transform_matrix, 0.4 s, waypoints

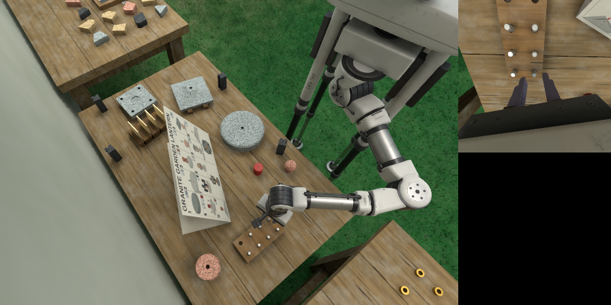R 661 21 84, 0 0 -100, 0 -100 0, 32. Base. Camera 937 48 1042, -36 -29 -89, -62 79 0
matrix: 1.000 -0.001 0.000 0.661 -0.001 -1.000 -0.005 0.021 0.000 0.005 -1.000 0.084; gripper: 0.032
base: 0.000 0.000 0.000

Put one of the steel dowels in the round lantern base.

matrix: 1.000 0.007 0.000 0.658 0.007 -1.000 -0.005 0.023 0.000 0.005 -1.000 0.046
